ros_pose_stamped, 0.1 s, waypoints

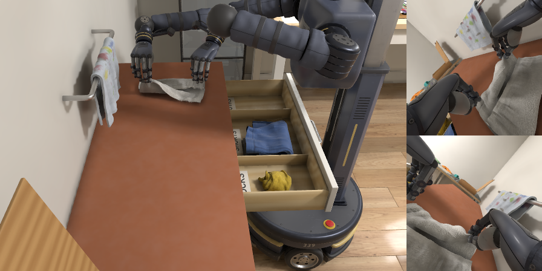R 644 6 824, -4 48 -87, -8 87 49, 0, tips 15 38 125, 22 54 127, 7 53 127, -12 47 122, -28 49 109. L 471 -6 823, 15 27 -95, -48 -82 -31, 0, tips 11 -47 121, 22 -47 125, 3 -53 127, -12 -51 122, -28 -53 110. Base. Camera 406 1213 1550, 2 -77 -63, -100 -3 0
right_pose: {position: {x: 0.6438, y: 0.0057, z: 0.8243}, orientation: {x: 0.042, y: -0.967, z: -0.251, w: 0.010}}
right_gripper: {position: 0.0000}
right_thumb: {thumb_x: 0.0153, thumb_y: 0.0383, thumb_z: 0.1252}
right_index: {index_x: 0.0217, index_y: 0.0537, index_z: 0.1266}
right_middle: {middle_x: 0.0066, middle_y: 0.0526, middle_z: 0.1270}
right_ring: {ring_x: -0.0125, ring_y: 0.0474, ring_z: 0.1218}
right_little: {little_x: -0.0279, little_y: 0.0492, little_z: 0.1092}
left_pose: {position: {x: 0.4714, y: -0.0061, z: 0.8226}, orientation: {x: -0.953, y: 0.259, z: -0.040, w: 0.152}}
left_gripper: {position: 0.0000}
left_thumb: {thumb_x: 0.0114, thumb_y: -0.0475, thumb_z: 0.1213}
left_index: {index_x: 0.0224, index_y: -0.0468, index_z: 0.1245}
left_middle: {middle_x: 0.0031, middle_y: -0.0532, middle_z: 0.1273}
left_ring: {ring_x: -0.0124, ring_y: -0.0508, ring_z: 0.1217}
left_little: {little_x: -0.0280, little_y: -0.0531, little_z: 0.1096}
base: {forward: 0.0000, left: 0.0000, turn_left: 0.000}

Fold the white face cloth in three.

right_pose: {position: {x: 0.6441, y: 0.0017, z: 0.8242}, orientation: {x: 0.042, y: -0.967, z: -0.251, w: 0.009}}
right_thumb: {thumb_x: 0.0213, thumb_y: 0.0826, thumb_z: 0.0996}
right_index: {index_x: 0.0184, index_y: 0.0269, index_z: 0.1132}
right_middle: {middle_x: 0.0049, middle_y: 0.0374, middle_z: 0.1185}
right_ring: {ring_x: -0.0124, ring_y: 0.0479, ring_z: 0.1217}
right_little: {little_x: -0.0278, little_y: 0.0494, little_z: 0.1092}
left_pose: {position: {x: 0.4713, y: -0.0034, z: 0.8223}, orientation: {x: -0.954, y: 0.257, z: -0.040, w: 0.150}}
left_gripper: {position: 0.0288}
left_thumb: {thumb_x: 0.0124, thumb_y: -0.0171, thumb_z: 0.1241}
left_index: {index_x: 0.0254, index_y: -0.0769, index_z: 0.1286}
left_middle: {middle_x: 0.0011, middle_y: -0.0801, middle_z: 0.1293}
left_ring: {ring_x: -0.0134, ring_y: -0.0719, ring_z: 0.1227}
left_little: {little_x: -0.0300, little_y: -0.0732, little_z: 0.1115}
base: {forward: 0.0003, left: 0.0000, turn_left: 0.001}
